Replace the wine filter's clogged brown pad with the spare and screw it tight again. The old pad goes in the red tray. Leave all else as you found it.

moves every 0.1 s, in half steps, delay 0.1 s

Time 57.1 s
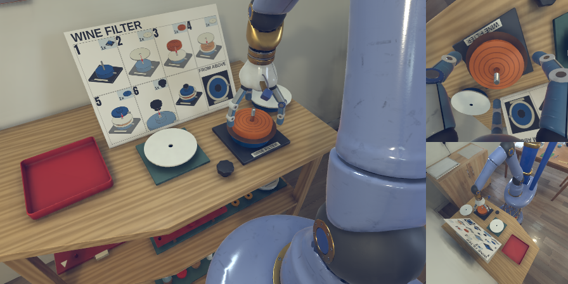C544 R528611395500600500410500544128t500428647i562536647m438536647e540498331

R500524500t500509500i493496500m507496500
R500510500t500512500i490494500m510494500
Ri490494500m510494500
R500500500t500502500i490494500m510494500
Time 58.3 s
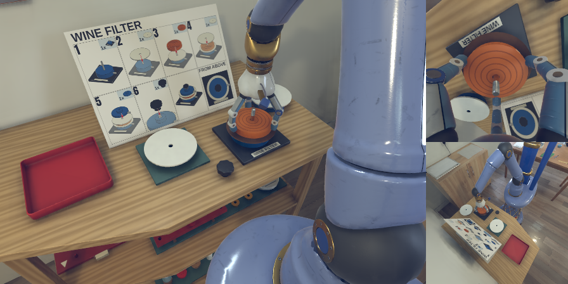C544 R528615395500600500410500544103t500438647i551529647m449528647e539500333

R502432499
R501430502
R502436508
R512460524
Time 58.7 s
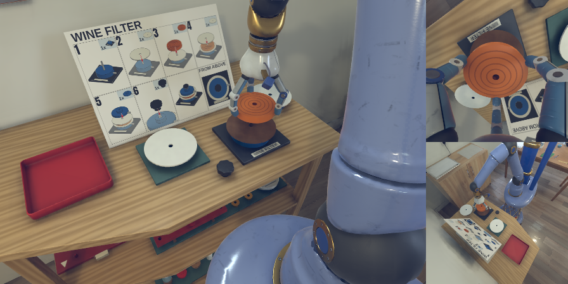C544 R528599395499600500410499545103t500438647i551529647m450528647e541495325

R520484544
R529504566
R536514581
R540520588
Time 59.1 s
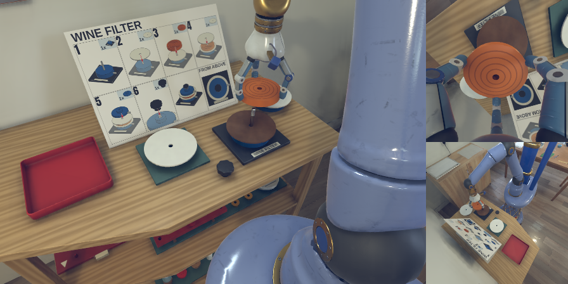C544 R533596406500600500410500545103t500438647i551529647m450528647e542501335

R542520592
R542522592
R540524586
R533534571
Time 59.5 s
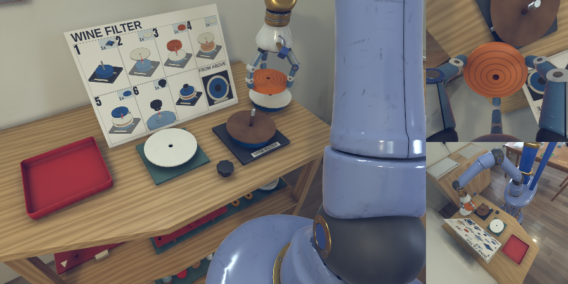C544 R542601426500600499410500544103t500438647i551529647m450528647e545513351

R526544555i481488498m520491498
R518556536
R509562520
R502556508
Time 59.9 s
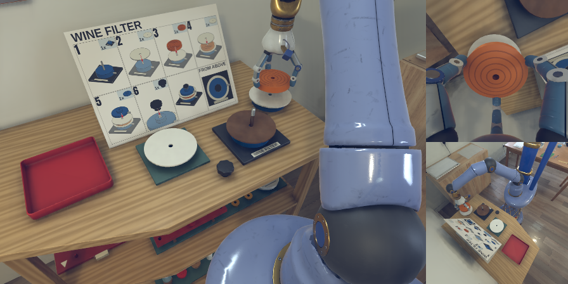C544 R547612436500600499410500544103t500438647i551529647m450528647e546523360

R501542502t500511500i485492499m515493499
R500522500502498499500t500504500i495497500m505498500
R500508500t500499500i500501500m499500500
Rt500499500i501500500m499500500
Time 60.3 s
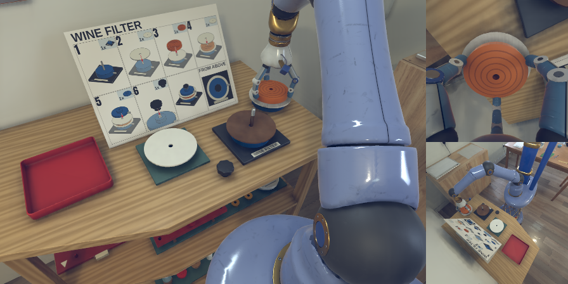C544 R547620437500600500410500544104t500438647i552529646m450529647e547525361

Rt500498500i501501500m499501500
Rt500498500i502501500m498501500
Rt500495500i504503500m494503500
Rt500495500i505504500m493504500
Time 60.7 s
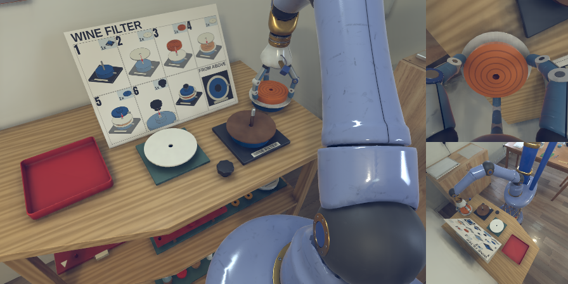C544 R547619437500600500410500543111t500434647i555531647m446530647e547525361

Rt500497500
hold
R500492500t500501500
R500472500
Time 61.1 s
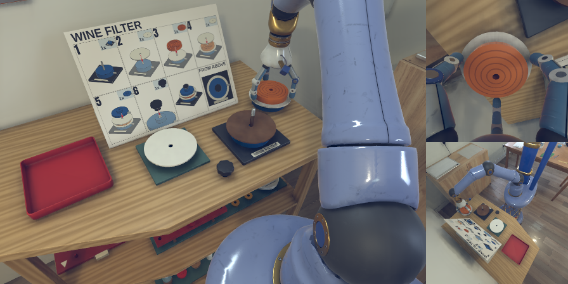C544 R547619437500600500410500544120t500431647i559534647m441533647e547525361

R498450494t500497500i503502500m497502500
R493434483t500491500i508505500m492505500
R485432465t500487500i512507500m488507500
R473448439i509505500
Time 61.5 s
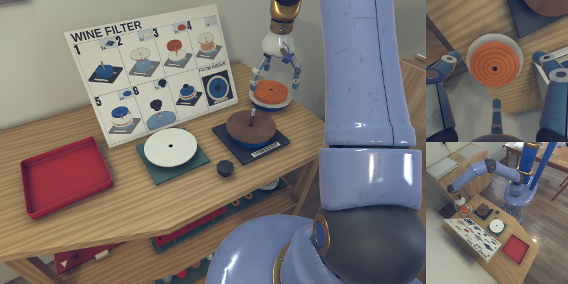C544 R546606433500600501410500544139t500423647i567539647m433538647e546517355

R463464417
R457474404
R456478401
R456480401
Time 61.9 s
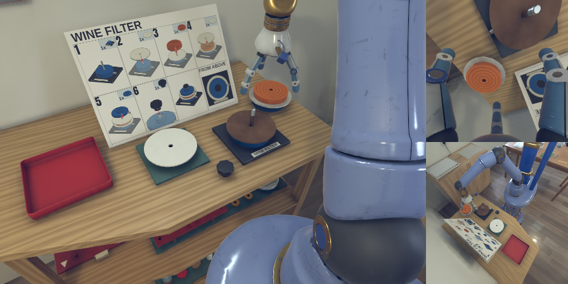C544 R537600414500600501410499544142t500418647i571541647m428541647e542503339

R457486404
R464496419
R473516441
R485546465
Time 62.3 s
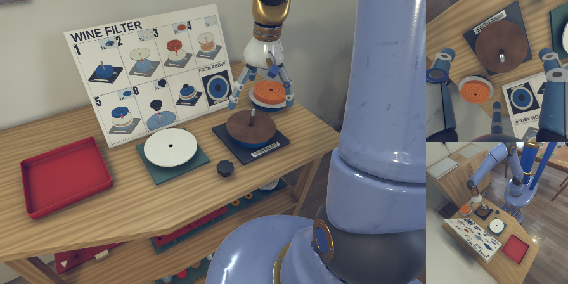C544 R529600396500600501410499544142t500418647i571541647m428541647e541496326

R493562483
R497558497
R500540500500502500500
R500520500
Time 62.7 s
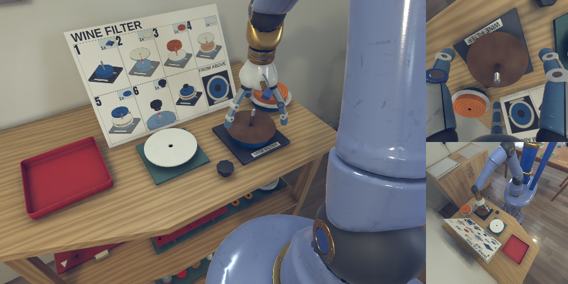C544 R528611394500600500410500544142t500418647i571541647m428541647e540498330

R500504500500500500500
hold
hold
R498516501
R498534501
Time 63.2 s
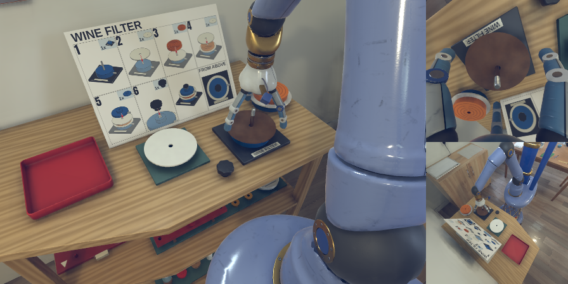C544 R528612394500600500410500544142t500418647i571541647m428541647e539499332

R498540501
R500536500t500503500i497499500m503499500
R500524500t500509500i493496500m508496500
R500510500t500512500i490494500m510495500
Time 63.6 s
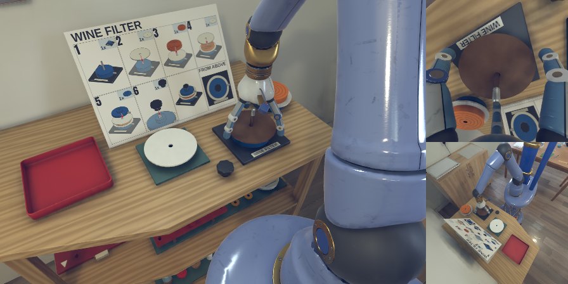C544 R528620395500600500410500544142t500419647i570541647m429540647e539501336

Rt500510500i491495500m509495500
Rt500500501i497498501m501499501
Rt500504502i492495503m507496503
Rt500510503i486491504m513492504
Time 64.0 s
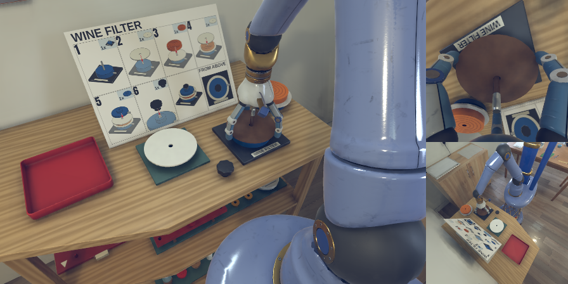C544 R528621395500600500410500544131t500426647i563537647m437536648e539502336

R500496500
R500480500
R500458500
R500438500m512494502
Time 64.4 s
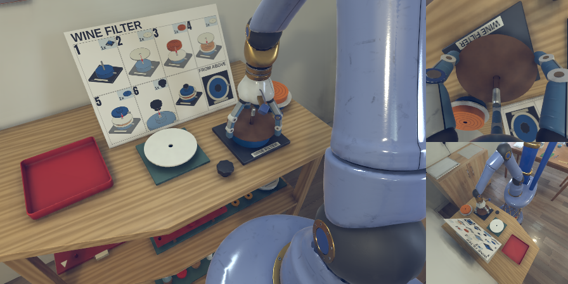C544 R528618395500600500410500544129t500427648i562536648m438535648e539501335

R500428500
R500422500
R497426497
R481444493
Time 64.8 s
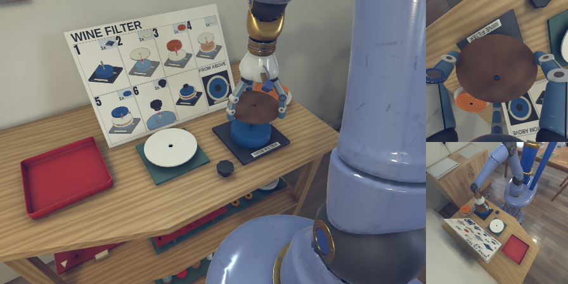C544 R528600394500600500410500544129t500427648i562536648m438535648e540496325

R460466487
R433488481
R412500473
R399508467
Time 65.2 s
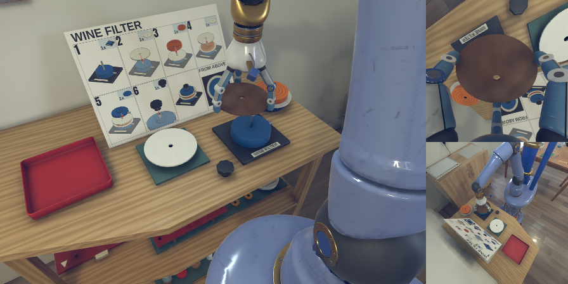C544 R514596390500600500410500544129t500427648i562536648m438535648e537495322

R395510466
R393508467
R393508467i488491503m511493502
R393508467
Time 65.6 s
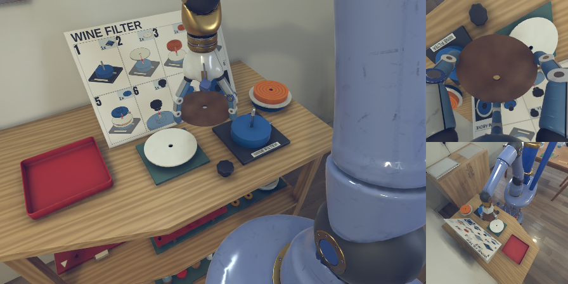C544 R491598383501600500410501544129t500427648i563536648m438535648e529496323

R395508466
R396508468
R396508468
R393508467
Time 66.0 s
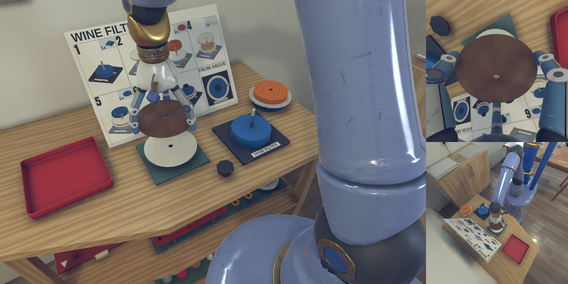C544 R467600376501600500410501544129t500426648i563535648m438535648e519500326

R395508466
R395510466
R396510468
R394508469
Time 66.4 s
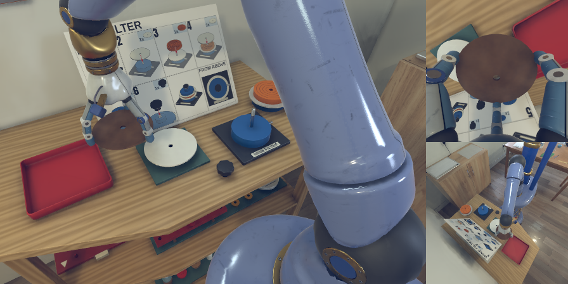C544 R444602369501600500410501544129t500426648i563535648m438535648e506507328

R394508469
R398510469
R407516473
R426534479
